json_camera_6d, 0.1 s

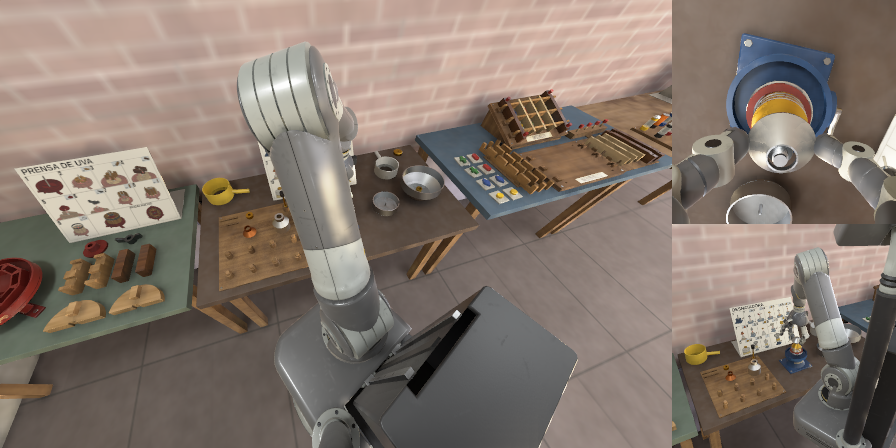R 9 -120 866, -1 58 82, -45 -73 51, 50, tips 0 -40 176, 30 96 176, 0 34 178, -30 95 177. Base. Camera 792, 0 -59 -80
{"arm": {"position": [0.009, -0.120, 0.866], "rotation": [-0.891, 0.364, -0.272, -0.454, -0.731, 0.510], "gripper": 0.050, "thumb": [0.000, -0.040, 0.176], "index": [0.030, 0.096, 0.176], "middle": [0.000, 0.034, 0.178], "ring": [-0.030, 0.095, 0.177]}, "base": [0.000, 0.000, 0.000]}

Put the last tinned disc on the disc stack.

{"arm": {"position": [0.010, -0.107, 0.883], "rotation": [-0.891, 0.363, -0.271, -0.453, -0.733, 0.508], "gripper": 0.035, "thumb": [0.000, -0.033, 0.175], "index": [0.030, 0.096, 0.176], "middle": [0.000, 0.025, 0.176], "ring": [-0.030, 0.094, 0.177]}, "base": [0.000, 0.000, 0.000]}
